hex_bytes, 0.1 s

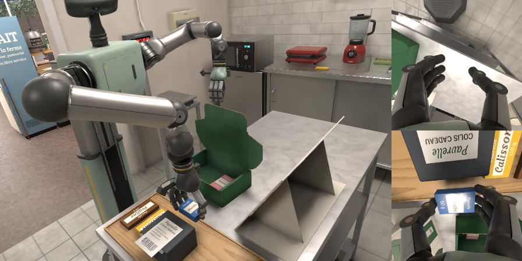R -78 566 620, 1 100 0, -71 1 70, 70, tips 0 -47 145, 23 41 147, 0 41 147, -23 41 147. L 69 430 1218, -8 99 -15, 41 17 89, 46, tips 0 33 145, 23 -31 146, 0 -31 147, -23 -31 146. Base. Camera 1516, -5 44 90, 99 11 0

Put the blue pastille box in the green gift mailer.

7B687A78F8017FD7298F6800800800800800800800800800800800800800800800800800800A29800800800800800800800800800800800800800800800
